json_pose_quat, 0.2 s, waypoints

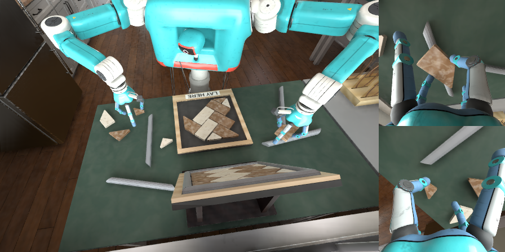R 398 -229 72, -3 6 -100, 48 -87 -6, 63, tips 0 -38 123, 96 0 109, 0 38 123, -96 0 109. L 389 415 69, -3 -4 -100, -59 -81 5, 47, tips 0 29 123, 82 0 119, 0 -32 123, -80 0 120. Base. Camera 832 152 629, -57 -16 -81, -21 98 -5
{"right": {"position": [0.398, -0.229, 0.072], "rotation": [0.031, -0.968, -0.250, 0.008], "gripper": 0.063, "thumb": [0.000, -0.038, 0.123], "index": [0.096, 0.000, 0.109], "middle": [0.000, 0.038, 0.123], "ring": [-0.096, 0.000, 0.109]}, "left": {"position": [0.389, 0.415, 0.069], "rotation": [0.023, 0.951, -0.309, -0.006], "gripper": 0.047, "thumb": [0.000, 0.029, 0.123], "index": [0.082, 0.000, 0.119], "middle": [0.000, -0.032, 0.123], "ring": [-0.080, 0.000, 0.120]}, "base": [0.000, 0.000, 0.000]}

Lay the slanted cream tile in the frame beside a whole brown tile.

{"right": {"position": [0.411, -0.297, 0.064], "rotation": [0.012, -0.937, -0.350, 0.007], "ring": [-0.097, 0.000, 0.109]}, "left": {"position": [0.378, 0.349, 0.075], "rotation": [0.037, 0.985, -0.169, -0.007], "gripper": 0.033, "thumb": [0.000, 0.022, 0.121], "index": [0.087, 0.000, 0.117], "middle": [0.000, -0.023, 0.120]}}
